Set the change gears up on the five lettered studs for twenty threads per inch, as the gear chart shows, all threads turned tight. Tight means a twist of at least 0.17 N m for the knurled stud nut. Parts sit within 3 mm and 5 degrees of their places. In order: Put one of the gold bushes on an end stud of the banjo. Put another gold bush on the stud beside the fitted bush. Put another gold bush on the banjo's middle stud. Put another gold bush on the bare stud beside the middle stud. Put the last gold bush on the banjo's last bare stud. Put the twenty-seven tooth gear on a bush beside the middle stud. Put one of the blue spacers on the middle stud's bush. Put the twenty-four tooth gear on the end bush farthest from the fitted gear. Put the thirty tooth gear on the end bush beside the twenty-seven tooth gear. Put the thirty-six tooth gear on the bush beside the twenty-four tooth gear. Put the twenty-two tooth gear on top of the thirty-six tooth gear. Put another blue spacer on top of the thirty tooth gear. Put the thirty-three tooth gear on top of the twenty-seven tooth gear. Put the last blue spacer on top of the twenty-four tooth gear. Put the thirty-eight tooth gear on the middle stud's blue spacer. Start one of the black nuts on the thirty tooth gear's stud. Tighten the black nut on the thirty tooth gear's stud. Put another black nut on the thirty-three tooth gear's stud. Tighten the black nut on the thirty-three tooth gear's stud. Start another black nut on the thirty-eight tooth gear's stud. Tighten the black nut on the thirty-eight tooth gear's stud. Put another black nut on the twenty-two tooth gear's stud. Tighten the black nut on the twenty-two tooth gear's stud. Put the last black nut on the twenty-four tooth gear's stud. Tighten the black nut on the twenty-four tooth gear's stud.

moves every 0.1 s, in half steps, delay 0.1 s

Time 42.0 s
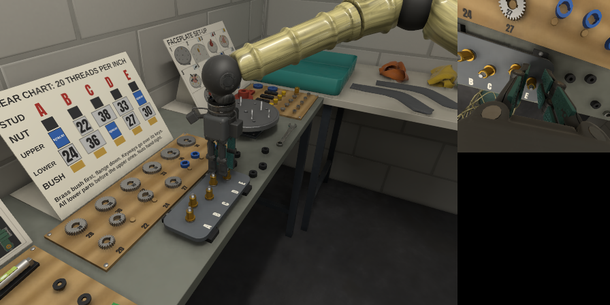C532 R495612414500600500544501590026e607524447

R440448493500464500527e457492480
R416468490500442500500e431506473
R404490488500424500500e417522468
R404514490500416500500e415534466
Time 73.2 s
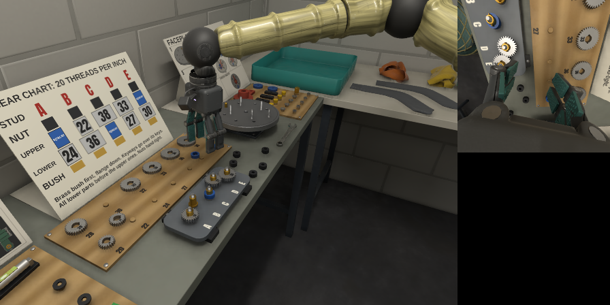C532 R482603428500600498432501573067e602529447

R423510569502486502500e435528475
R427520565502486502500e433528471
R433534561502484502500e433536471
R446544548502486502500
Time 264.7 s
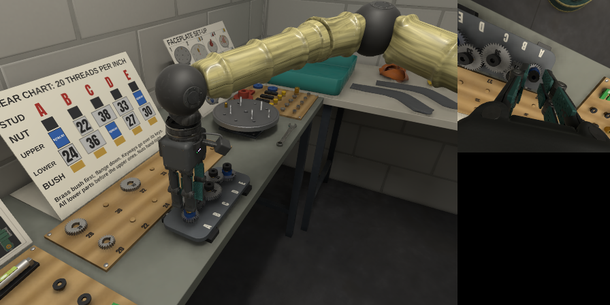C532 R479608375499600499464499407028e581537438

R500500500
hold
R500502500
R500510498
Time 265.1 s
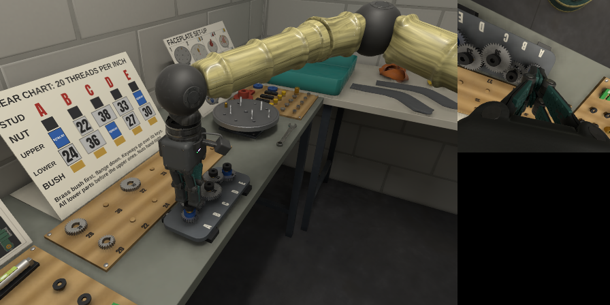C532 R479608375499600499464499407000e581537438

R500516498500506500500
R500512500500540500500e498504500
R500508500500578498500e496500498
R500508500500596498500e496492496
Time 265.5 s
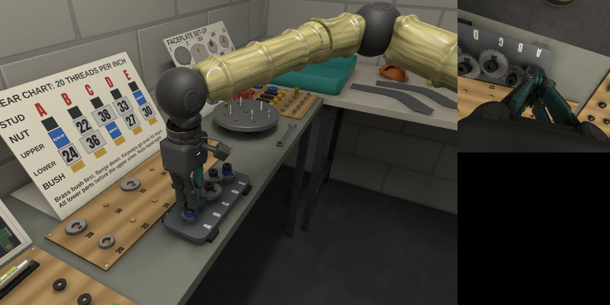C532 R479610375499600499445499417000e581538438

R500508500500600500500e502486498
R502508500500600500500e500490498
R500508500500600500500e496492496
R500508500500598498500e498486496
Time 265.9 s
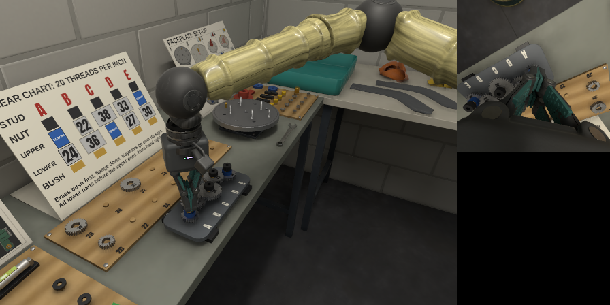C532 R479610375499600499401499487000e581534437

R500508498500598500500e496484494
R500508498500600500500e500484496
R500508498500602500500e496486494
R500508498500604498500e496486494
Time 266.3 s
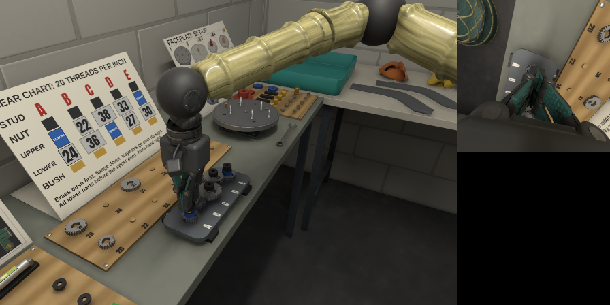C532 R479610375499600499414500550000e581531436

R500508498500604500500e498484494
R500508498500604500500e498482494
R500508498500604500500e496480492
R498508498500604500500e496482492
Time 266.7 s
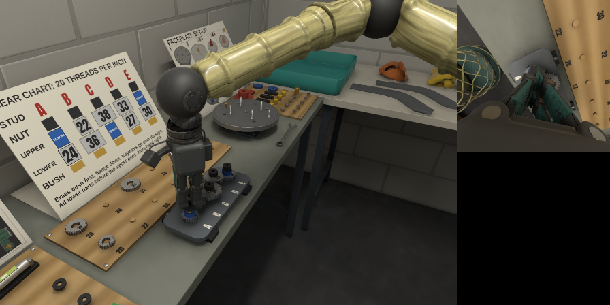C532 R480610375500600500485500599000e581526434

R498508498500604500500e496482492
R498508498500604500500e494480490
R498508498500604500500e496478490
R498508498500604500500e496478490
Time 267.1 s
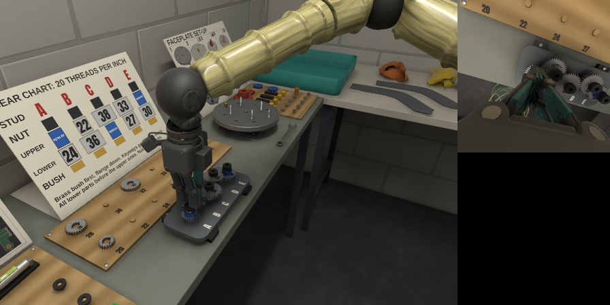C532 R480610375500600500551500586000e580522433

R498508498500604500500e495476488
R496508498500604500500e495474486
R498508500500604500500e497474486
R498508500500604500500e495472484
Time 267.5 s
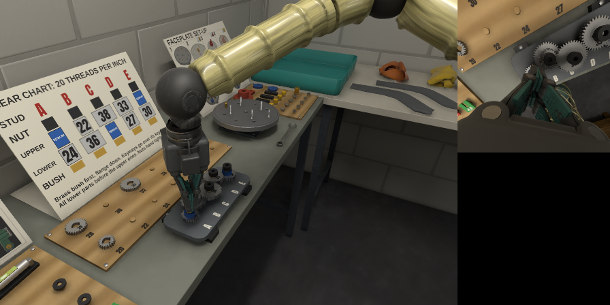C532 R480610375500600499597500523000e580516430

R498508500500604500500e495470482
R498508500500604500500e493470480
R498504500500584500500e495474484
R498498500500542500500
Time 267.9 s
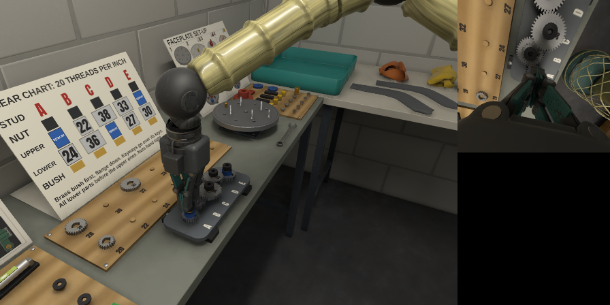C532 R479610375500600499583500444000e579508426

R500494500500492500500
R502492500500440500500e505518512
R500496500500406500500e505532520
R500500500500396500500e503536520
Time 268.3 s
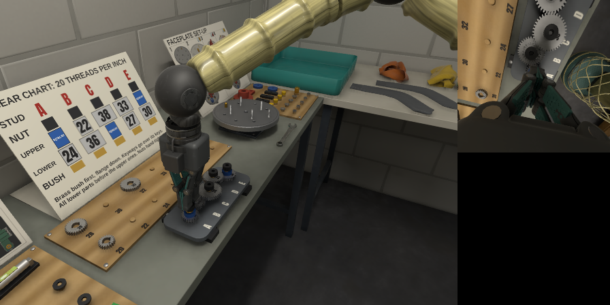C532 R480609374500600499595500467000e579509427

R500500500500396500500e505532518
R500502498500396500500e501532514
R498500498500398500500e503528514
R500500500500398500500e503528514
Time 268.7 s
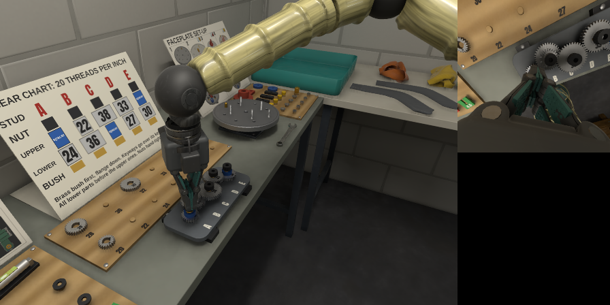C532 R479609375500600499589500545000e580516431

R500500500500400500500e503526512
R500500500500402500500e502526510
R500500500500402500500
R500500500500400500500e502522508
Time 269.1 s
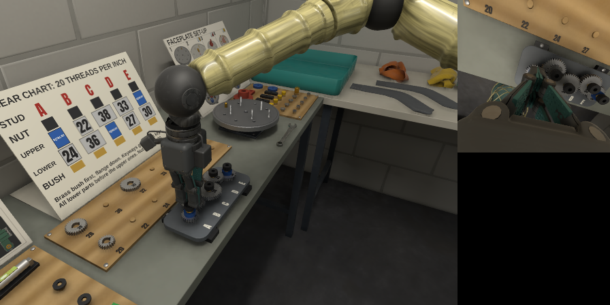C532 R479609375500600499523501597000e580523433

R500502498500400500500e502528510
R500502500500400500500e502522508
R500500500500400500500e500520506
R500500498500402500500e504520508
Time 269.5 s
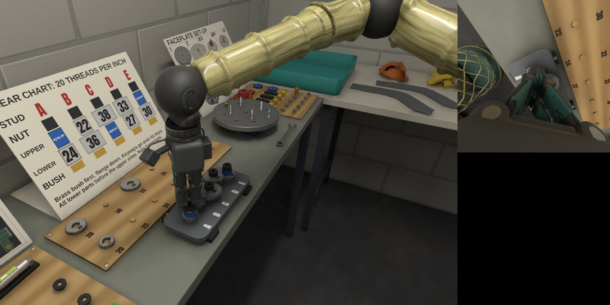C532 R479609375500600499457501590000e581527435

R500500500500402502500e502518506
R500500500500400500500e502518506
R500500500500400500500e502520506
R500500498500402500500e500518504
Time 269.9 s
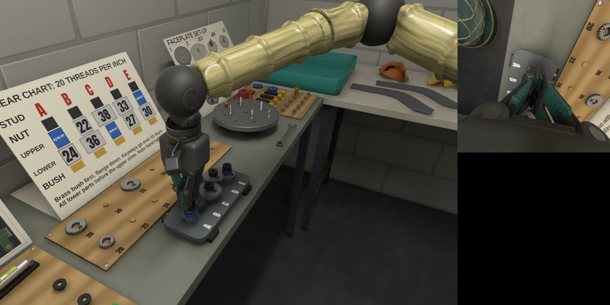C532 R479609375500600499404500526000e581532437

R500500498500402500500e500518504
R500500500500400500500
R500500500500400500500e502514504
R500498498500400500500e500518504
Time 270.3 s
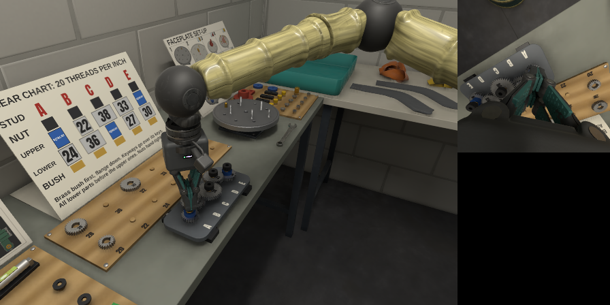C532 R479609375500600499412500452000e581536437

R500500498500402500500e498516502
R500500500500402500500e500512502
R500500500500416500500
R500500500500456500500e502504502
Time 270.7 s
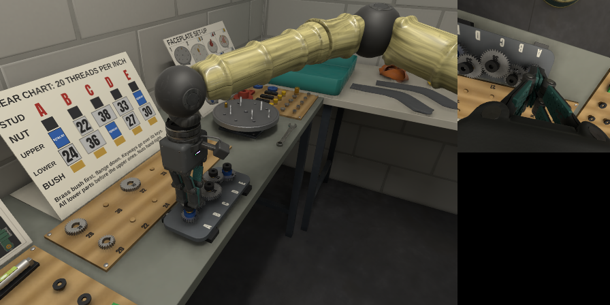C532 R479609375500600499459499409000e581538438

R500500498500488500500
hold
hold
R500506500
R500514500500508500500
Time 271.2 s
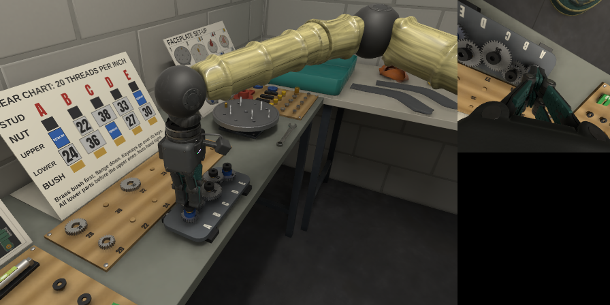C532 R479609375500600500470500404000e581539438

R500512500500542500500e498506500
R498508500500580500500e500500500
R498508500500598500500e500490498
R498508500500600500500e500490498
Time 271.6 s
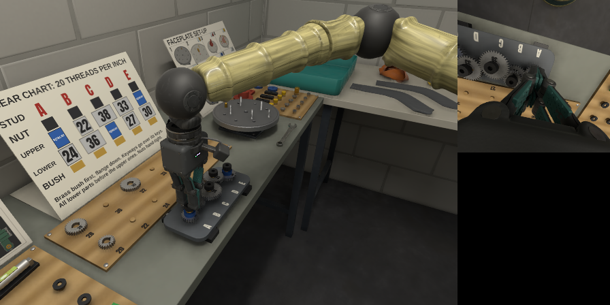C532 R479610375500600499435499424000e581538438

R500508500500600500500e500490498
R500508500500602500500e498488496
R498508500500602500500e498488496
R498508500500600500500e498486496
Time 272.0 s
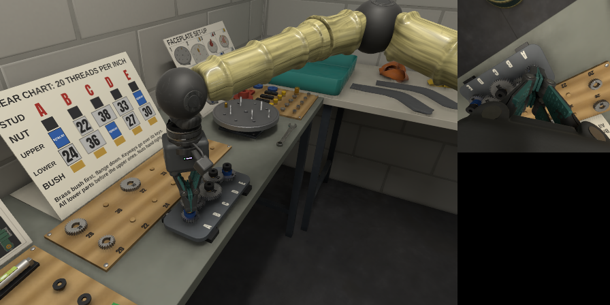C532 R479610375499600499402499482000e581535437

R498508500500600500500e496490496
R500508498500600500500e498488496
R500508498500602500500e496486494
R498508498500602500500e496486494
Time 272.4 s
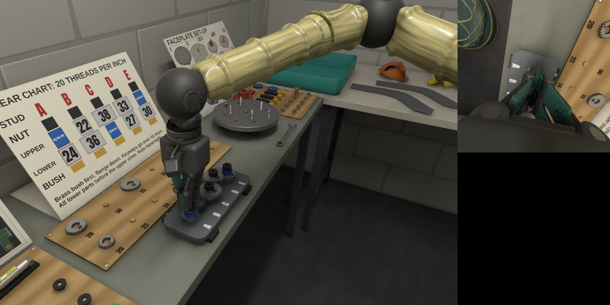C532 R479610375499600499416500555000e581532436

R498508498500600500500e496484494
R498508498500600500500e498482494
R498508500500600500500e498484494
R498508500500600500500e498484494
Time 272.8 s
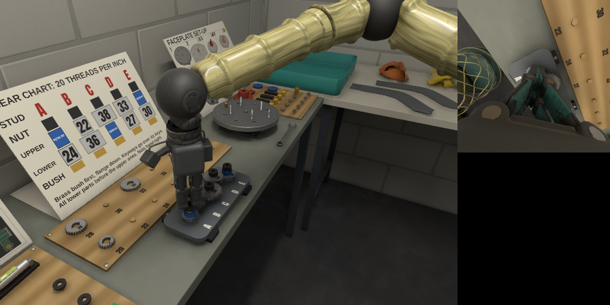C532 R480610375500600500477500597000e581528435

R498508500500602500500e498484494
R498508498500602500500e496482492
R498508498500602500500e496478490
R498508500500600500500e496476490
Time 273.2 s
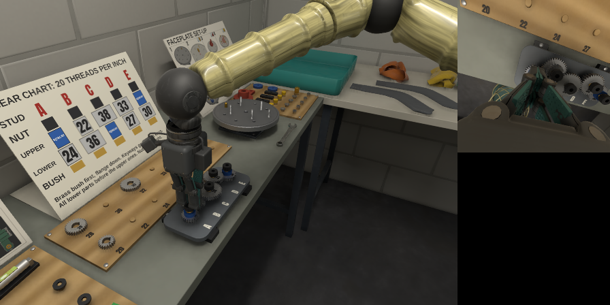C532 R480610375500600499552501586000e580523433

R498508500500600500500e498476490
R498508500500600500500e497476488
R498508500500604500500e495476486
R498508500500606500500e495474486
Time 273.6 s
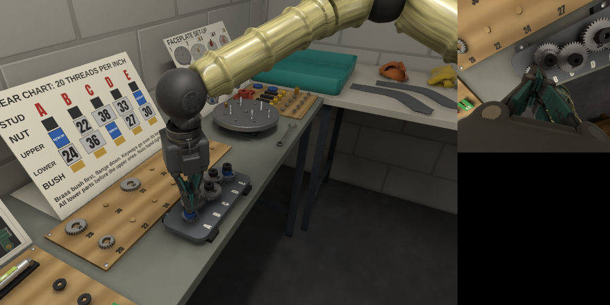C532 R480610375500600499599500517000e580516430

R498508500500604500500e495472484
R498508500500602500500e493472482
R498502500500570500500e497480488
R498494500500524500500
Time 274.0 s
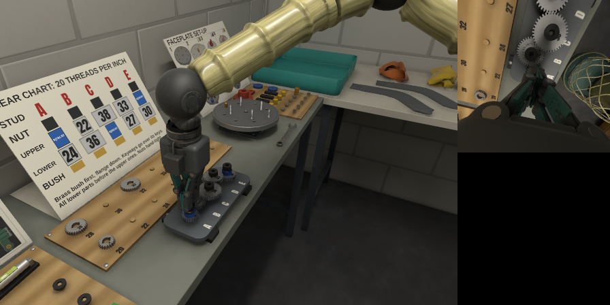C532 R480610375500600499586500450000e579511427

R500492500500470500500e504506506
R502494498500422500500e505522514
R502500500500400500500e503530516
R498502500500396500500e503532516
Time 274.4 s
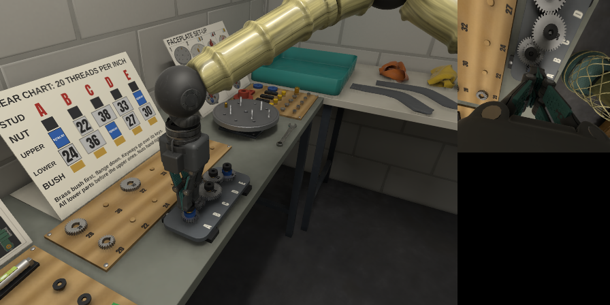C532 R479609375500600499594500466000e579512428

R498500500500396500500e501534516
R500500500500396500500
R500500500500398500500e503526512
R500500498500400500500
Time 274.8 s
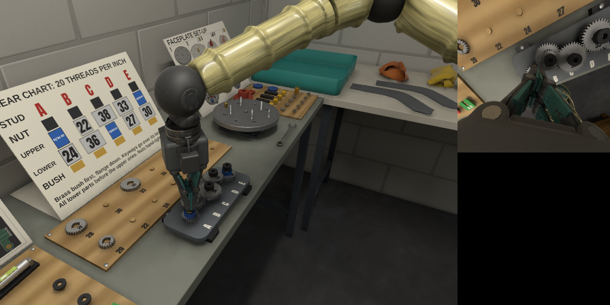C532 R479609375500600499590500544000e580518432

R500502500500400500500e502526510
R500500498500400500500e500528510
R500500498500402500500e500524508
R500500500500402500500e502522508
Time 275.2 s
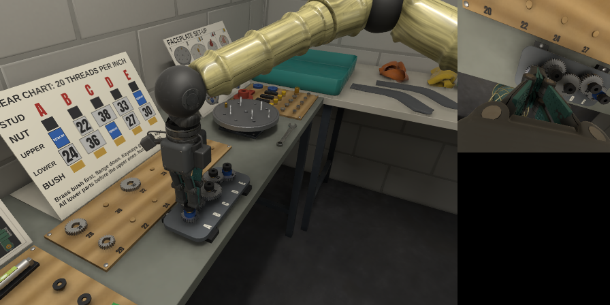C532 R479609375500600499534501594000e580524434

R500500500500400500500
R500500500500400500500e502518506
R500498500500402500500e502524508
R500500500500400500500
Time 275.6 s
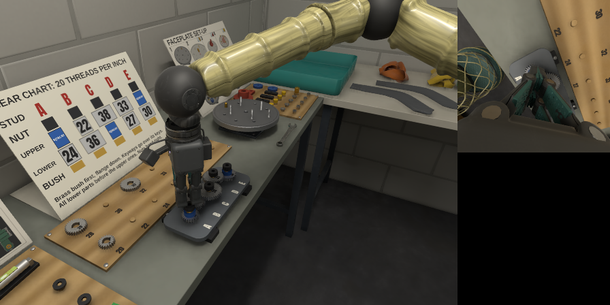C532 R479609375500600499459501591000e581529435

R500502498500400500500e502520506
R500500498500402500500
R500500500500400500500e500518504
R500498500500400500500e502520506
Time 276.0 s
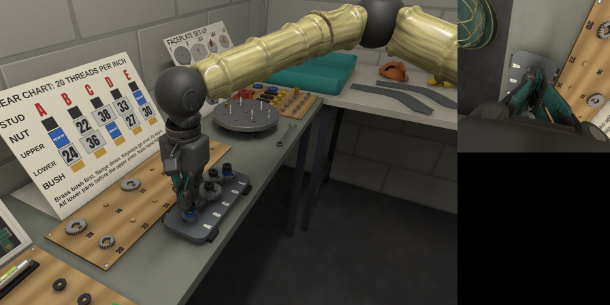C532 R479609375500600499407500538000e581533437

R500502498500402500500
R500500498500400502500e502514504
R500500498500400500500e500522504
R500500500500400500500
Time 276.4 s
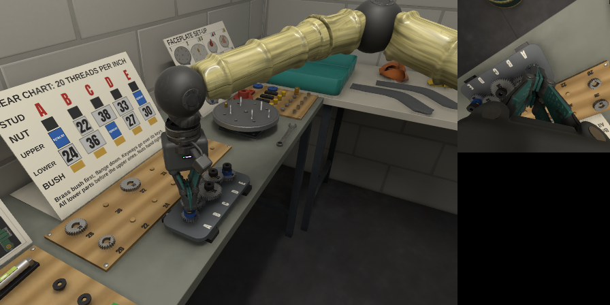C532 R479609375499600499411499454000e581538438

R500500500500400500500e500512502
R500498498500404500500
R500500500500432500500e500510502
R500500500500472500500
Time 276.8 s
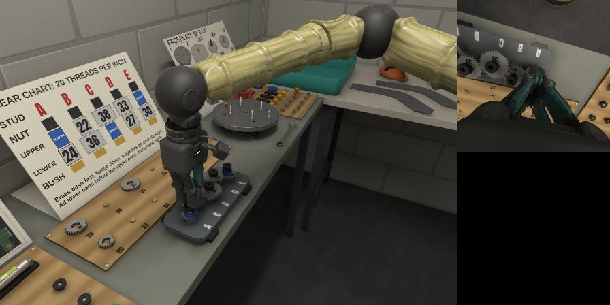C532 R479609375500600499459499409000e581539438

hold
hold
R500500500
hold
hold
R500500500
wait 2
R500508500
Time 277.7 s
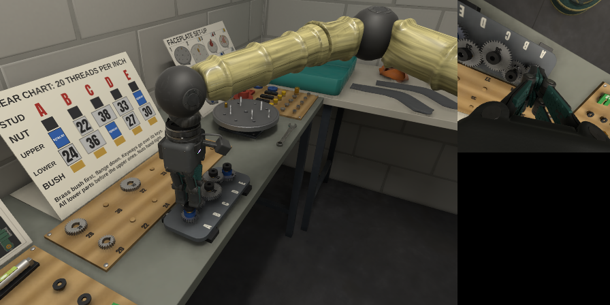C532 R479609375500600499470499405000e581540438

R500514500500506500500
R500512500500542500500e500502500
R500510500500580500500e502496500
R500510500500596500500e498496498
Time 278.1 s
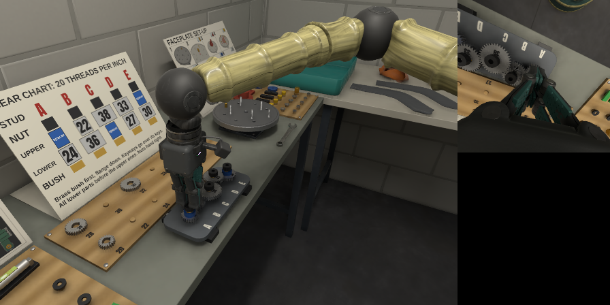C532 R479610375499600499457499410000e581540438

R500510500500600500500e498494498
R500510500500602500500e496490496
R500510500500602500500e498486496
R498510500500602500500e496492496
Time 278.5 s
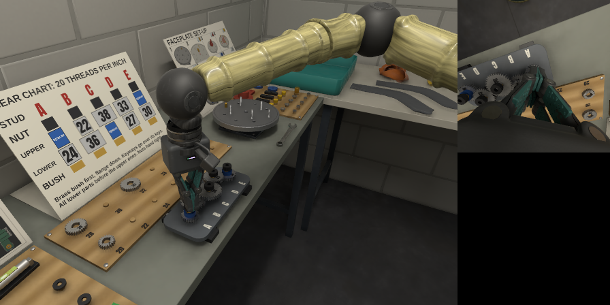C532 R479610375499600499407499463000e581537438

R498510500500600500500e496492496
R498508500500600500500e498488496
R498508500500600500500e498486496
R498508500500600500500e498486496
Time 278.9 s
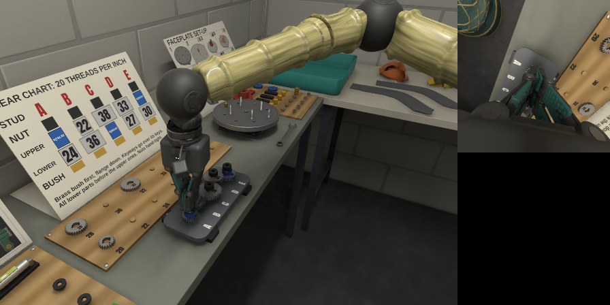C532 R480610375500600499407500538000e581534437

R498508500500602500500e498486496
R498508500500600500500e496486494
R498508500500600500500e498484494
R498508502500602500500e498484494
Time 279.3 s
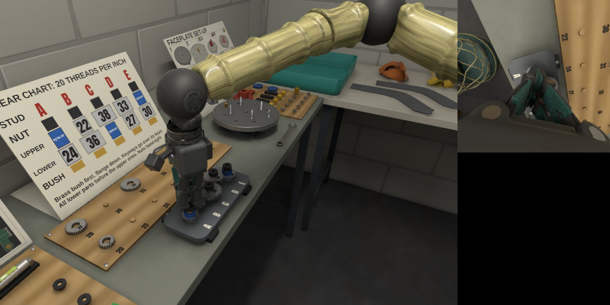C532 R480610375500600499459500591000e581530436

R498508502500602500500e496484494
R498508502500600500500e498482494
R498508502500600500500e496482492
R498508502500602500500e496482492
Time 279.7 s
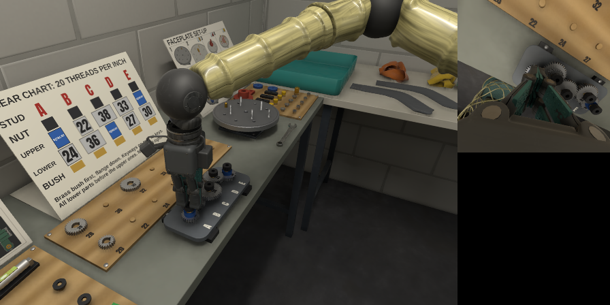C532 R480610375499600499543501590000e580525434

R498508502500600500500e496482492
R498508500500600500500e496478490
R498508500500602500500e496478490
R500508500500602500500e495478488
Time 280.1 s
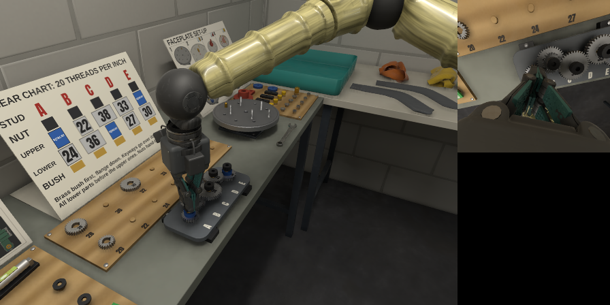C532 R479611375500600499590501544000e580521433

R500508500500604500500e497476488
R500508500500606500500e495474486
R500508500500602500500e495472484
R500502500500568500500e497480488
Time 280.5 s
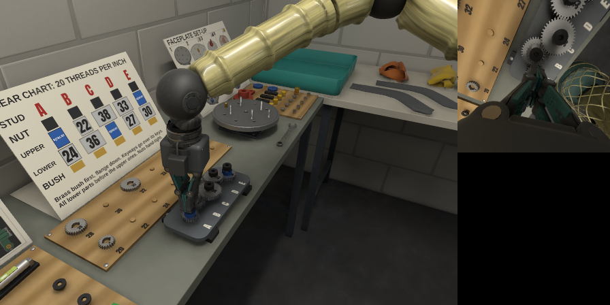C532 R480611375500600499594500467000e580515430

R498496500
R498494500500470500500
R500494500500422500500e503520512
R500498500500400500500e503534518
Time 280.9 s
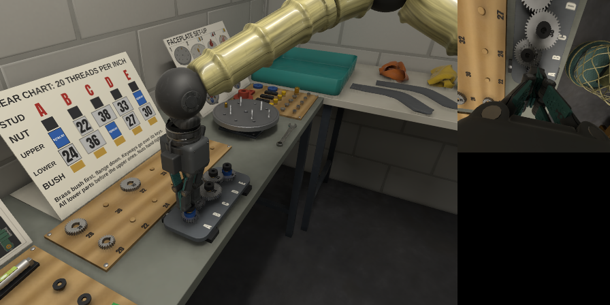C532 R479610375500600499586500449000e580513429

R500500500500396500500e503532516
R500500500500396500500e501528512
R500500498500400500500e503526512
R500500500500400500500e502526510
